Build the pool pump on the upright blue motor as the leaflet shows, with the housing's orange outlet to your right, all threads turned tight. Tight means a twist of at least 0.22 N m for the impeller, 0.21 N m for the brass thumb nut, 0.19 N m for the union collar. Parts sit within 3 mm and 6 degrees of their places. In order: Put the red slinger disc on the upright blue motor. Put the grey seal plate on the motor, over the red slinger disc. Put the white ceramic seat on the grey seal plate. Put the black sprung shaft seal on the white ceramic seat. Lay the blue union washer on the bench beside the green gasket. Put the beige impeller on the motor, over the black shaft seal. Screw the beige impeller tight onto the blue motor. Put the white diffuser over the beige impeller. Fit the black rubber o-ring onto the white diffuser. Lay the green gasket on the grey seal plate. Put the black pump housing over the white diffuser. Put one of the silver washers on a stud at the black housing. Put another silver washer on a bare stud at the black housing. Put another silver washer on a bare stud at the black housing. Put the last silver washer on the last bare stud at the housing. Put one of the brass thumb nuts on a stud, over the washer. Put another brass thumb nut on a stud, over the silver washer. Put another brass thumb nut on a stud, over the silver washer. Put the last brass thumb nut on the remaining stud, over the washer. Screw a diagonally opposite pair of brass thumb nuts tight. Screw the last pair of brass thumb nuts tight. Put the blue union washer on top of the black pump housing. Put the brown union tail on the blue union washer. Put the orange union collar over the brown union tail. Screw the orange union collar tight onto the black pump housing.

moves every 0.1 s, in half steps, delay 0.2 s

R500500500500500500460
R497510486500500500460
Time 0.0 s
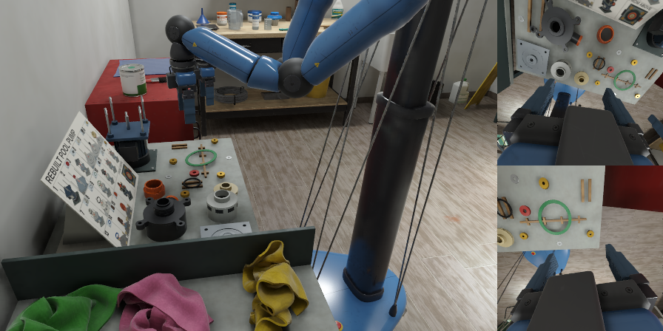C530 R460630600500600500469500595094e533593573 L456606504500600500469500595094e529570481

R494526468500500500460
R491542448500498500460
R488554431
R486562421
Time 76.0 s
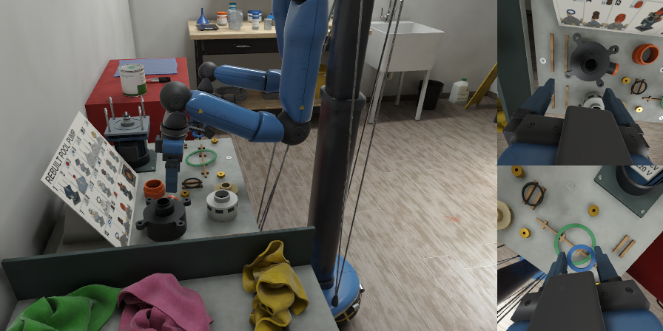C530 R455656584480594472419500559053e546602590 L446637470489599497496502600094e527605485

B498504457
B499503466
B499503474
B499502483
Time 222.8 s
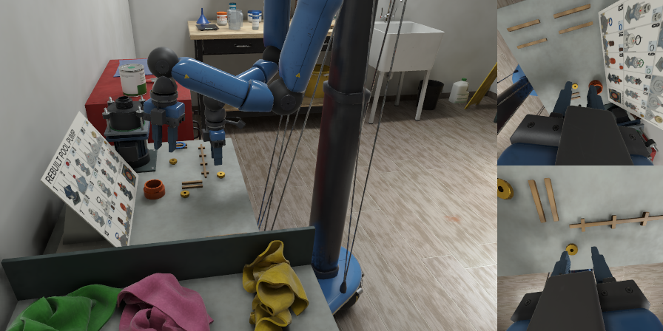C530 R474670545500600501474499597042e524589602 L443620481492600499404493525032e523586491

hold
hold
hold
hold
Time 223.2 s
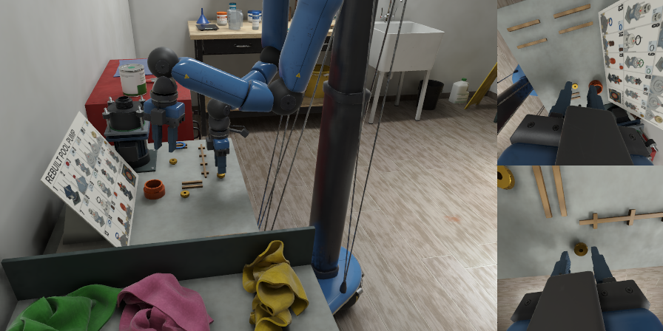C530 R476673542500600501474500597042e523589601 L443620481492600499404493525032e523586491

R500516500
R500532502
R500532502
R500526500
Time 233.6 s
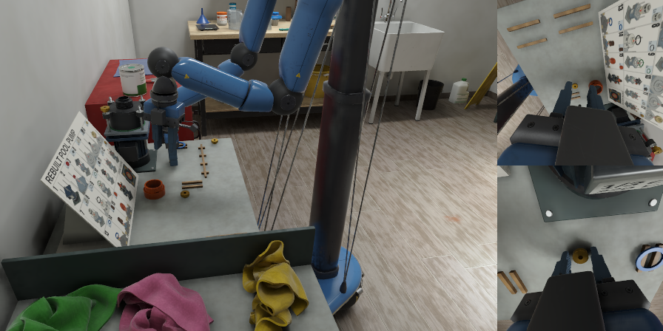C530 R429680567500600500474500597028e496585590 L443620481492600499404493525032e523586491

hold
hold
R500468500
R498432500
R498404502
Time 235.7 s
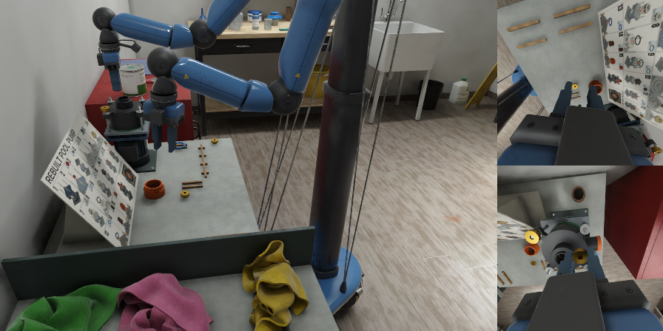C530 R378612580501600500474500597027e456561591 L443621481492600499404493525032e523586491

R494510500
R496506500
R496504500
hold
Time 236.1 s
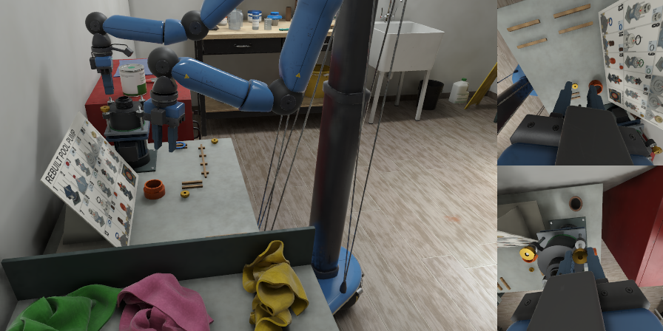C530 R375616581500600500474500597027e454559591 L443620481492600499404493525032e523586491

R500502500
hold
hold
hold
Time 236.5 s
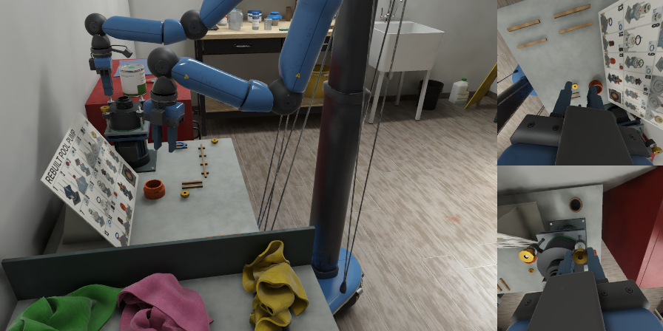C530 R374617581500600500474500597027e454558591 L443620481492600499404493525032e523586491

hold
hold
R500508500
R500514500
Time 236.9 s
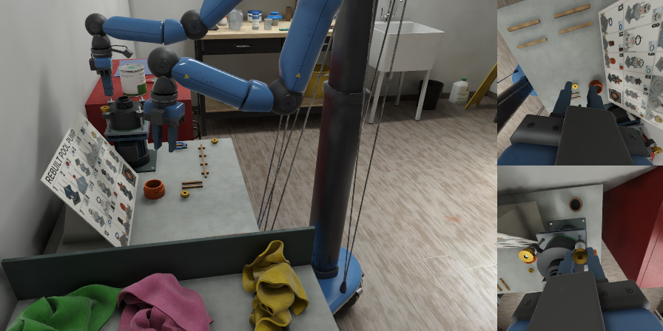C530 R374617581500600500474500597027e454558591 L443620481492600499404493525032e523586491

R500510500
hold
hold
hold
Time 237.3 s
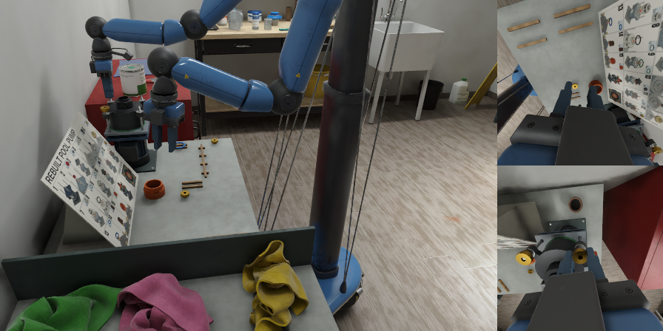C530 R374619581500600500474500597027e454558591 L443620481492600499404493525032e523586491

R502510500
R502518500
R500512500
R502504500
hold
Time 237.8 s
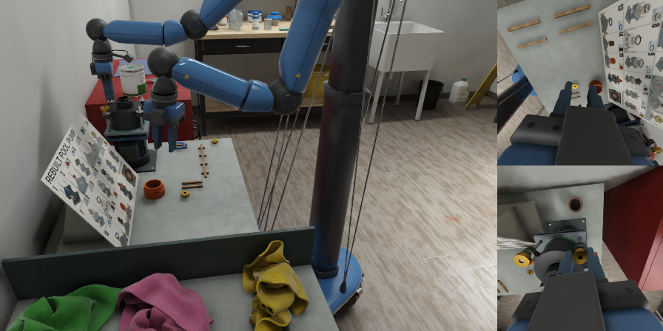C530 R374621581500600500474500597027e454558591 L443620481492600499404493525032e523586491

hold
R502502500500500500515
hold
hold
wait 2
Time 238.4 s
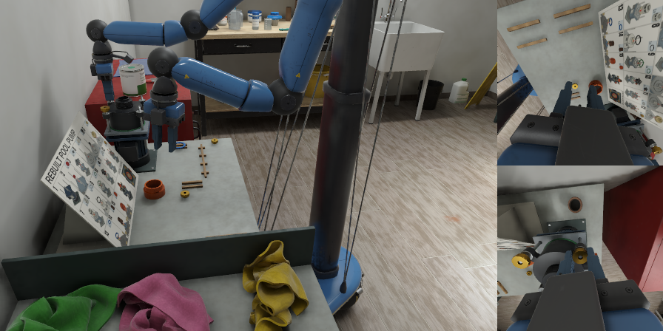C530 R374622581500600500474500597036e454558591 L443620481492600499404493525032e523586491

hold
R502482502
R506458506
R525454521
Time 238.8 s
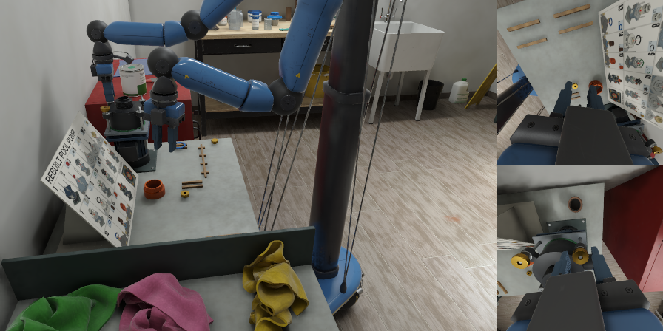C530 R375619581500600500474500597042e454559591 L443620481492600499404493525032e523586491

R556474545
R579504562
R588530568
R588546568
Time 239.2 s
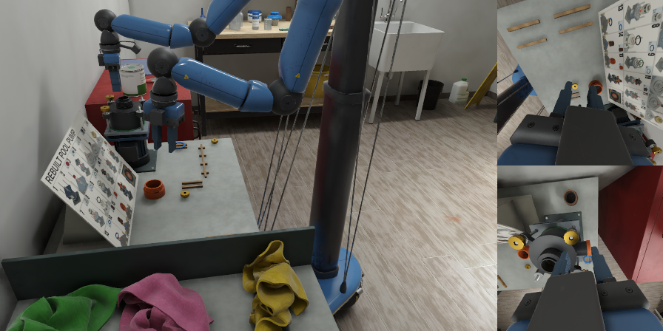C530 R385615589499600500474500597042e464569595 L443620481492600499404493525032e523586491

R587552564
R587554556
R591556547
R596556539
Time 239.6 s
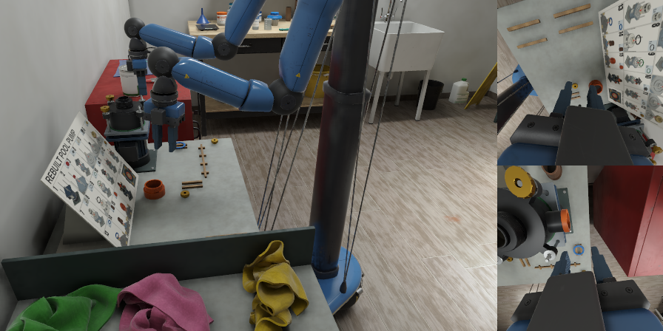C530 R404626604499600500474500597042e483581601 L443620481492600499404493525032e523586491

R600556533
R599554525
R603554515
R602556507
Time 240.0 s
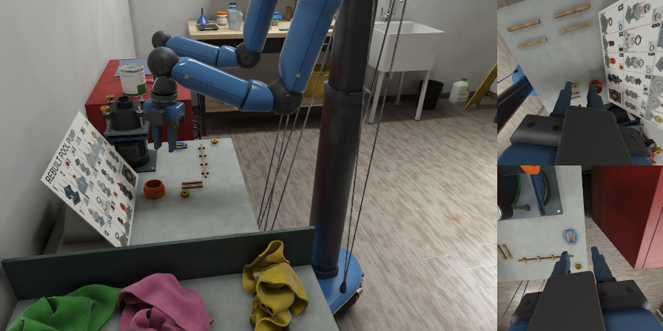C530 R426638611499600500474500597042e505587601 L443620481492600499404493525032e523586491

R602556501
R600558497
R596566497
R584572498
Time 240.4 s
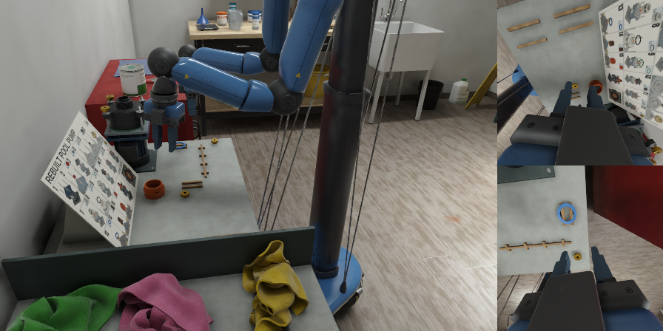C530 R448651612499600500474500597042e527589598 L443620481492600499404493525032e523586491

R568578498500500498500
R546576500
R524564499
R508542500
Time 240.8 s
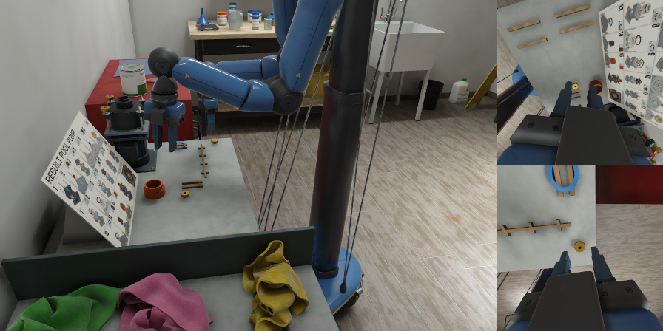C530 R464669611500600500474500597042e539587595 L443620481492600499404493525032e523586491

R502518500
R500502500
hold
hold
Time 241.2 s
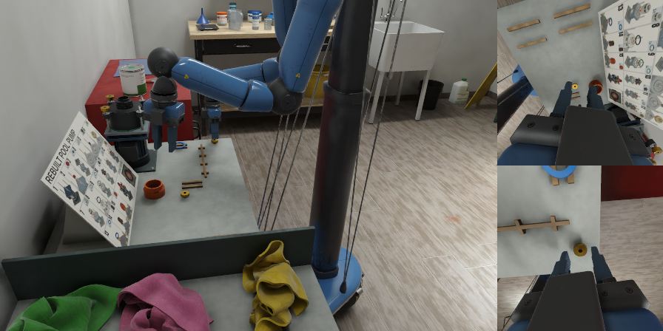C530 R465673611500600500474500597042e538587596 L443620481492600499404493525032e523586491

hold
hold
R500516500
R502532500
R502534500
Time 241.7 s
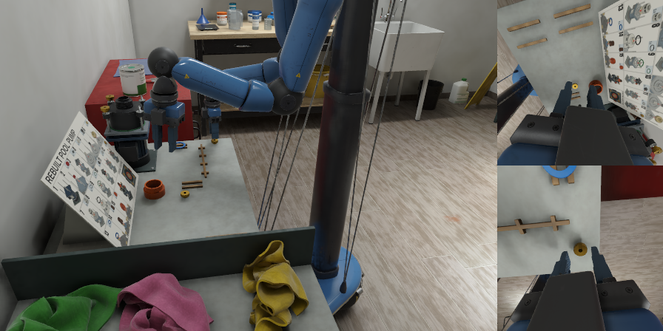C530 R465674611500600500474500597042e538587596 L443620481492600499404493525032e523586491

R502526502
R502514502
hold
hold
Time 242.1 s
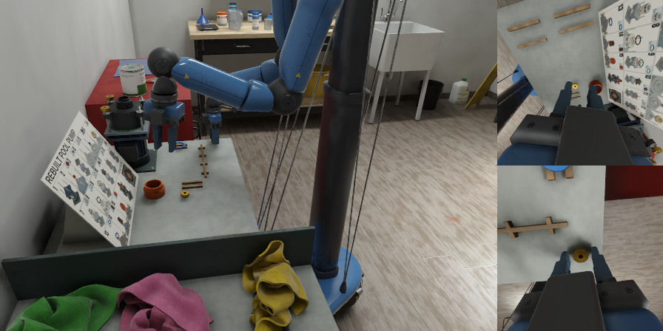C530 R465680611500600500474500597042e536588596 L443620481492600499404493525032e523586491

R500498498500500500472
hold
R500500500
hold
hold
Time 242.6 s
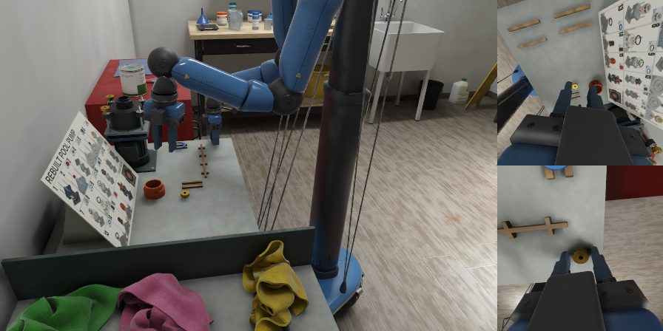C530 R465680611500600500474500597041e536588596 L443620481492600499404493525032e523586491

hold
hold
hold
R487476489
R473450475
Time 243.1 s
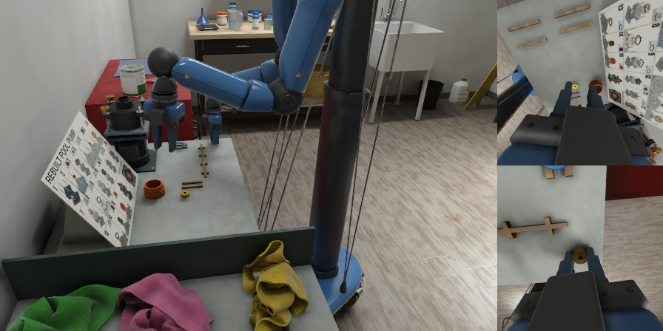C530 R465681611500600500474500597028e536588596 L443620481492600499404493525032e523586491

R456434462
R441426449
R435422441
R433420439
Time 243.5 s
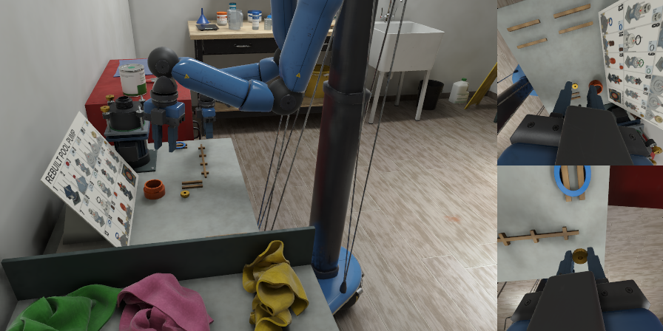C530 R456667603500600500474500597028e533588598 L443620481492600499404493525032e523586491

R431420438
R431420438
R431420438
R431420438
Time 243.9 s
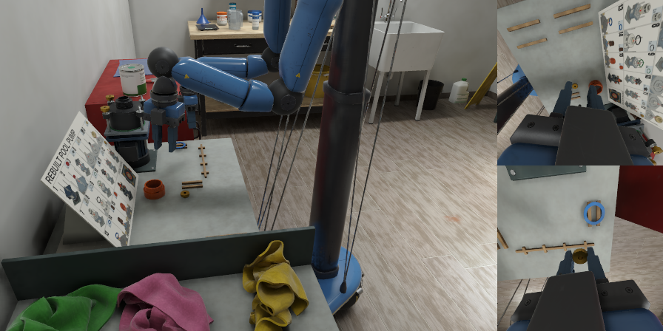C530 R441649589500600500474500597028e520589599 L443620481492600499404493525032e523586491

R431420438
R431420438
R431420438
R431422440
